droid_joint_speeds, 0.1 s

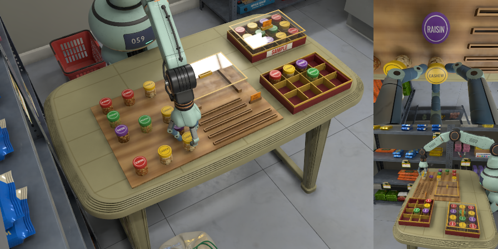R joints 7 62 55 3 53 -69, 644 -83 72, 3 2 -100, 50 87 3, 39, tips 0 -27 146, 26 15 146, -22 13 145. Torso joints 274. Base. Camera 1423 -431 1048, -62 28 -73, 47 88 -6

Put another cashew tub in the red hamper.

[-0.20, -0.35, 0.29, -0.04, 0.05, 0.22, 0.83, 0.000, 0.000, 0.000, 0.000, 0.000, 0.000, 0.000, 0.000, 0.000, 0.000, 0.000, 0.000, 0.00]
